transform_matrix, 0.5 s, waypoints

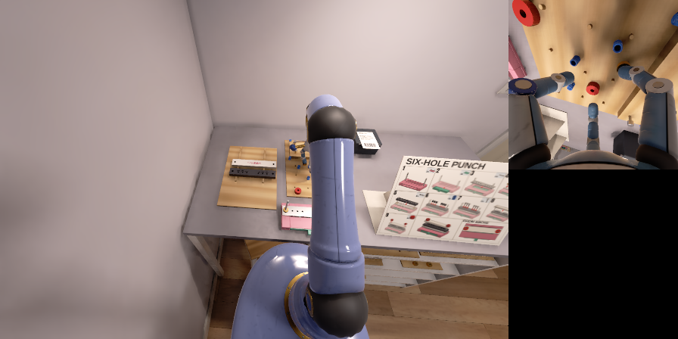R 569 -61 52, -20 -17 -97, 93 -35 -13, 70, tips 0 -39 141, 43 24 147, -34 20 141. Base. Head 5 52. Camera 16 157 703, 62 5 -78, 8 -100 0
matrix: 0.314 0.929 -0.196 0.569 0.922 -0.347 -0.169 -0.061 -0.225 -0.128 -0.966 0.052; gripper: 0.070; thumb: 0.000 -0.039 0.141; index: 0.043 0.024 0.147; middle: -0.034 0.020 0.141
base: 0.000 0.000 0.000
head: 0.079 0.902

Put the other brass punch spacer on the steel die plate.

matrix: 0.097 0.995 -0.009 0.600 0.995 -0.098 -0.016 -0.040 -0.017 -0.008 -1.000 0.046; gripper: 0.051; thumb: 0.000 -0.027 0.133; index: 0.044 0.025 0.147; middle: -0.020 0.012 0.133
head: 0.079 0.900
